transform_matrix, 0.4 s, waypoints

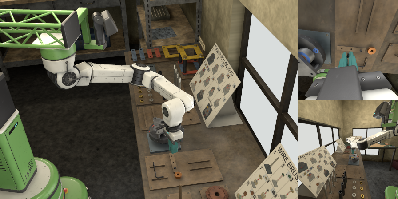R 799 -47 887, 0 0 -100, 56 -83 1, 9. Base. Camera 944 -1156 1962, -17 80 -58, 98 18 -5
matrix: 0.826 0.563 0.005 0.799 0.563 -0.826 -0.003 -0.047 0.002 0.005 -1.000 0.887; gripper: 0.009
base: 0.000 0.000 0.000

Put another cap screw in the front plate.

matrix: 0.826 0.564 -0.002 0.792 0.564 -0.826 0.001 0.039 -0.002 -0.002 -1.000 0.930; gripper: 0.000
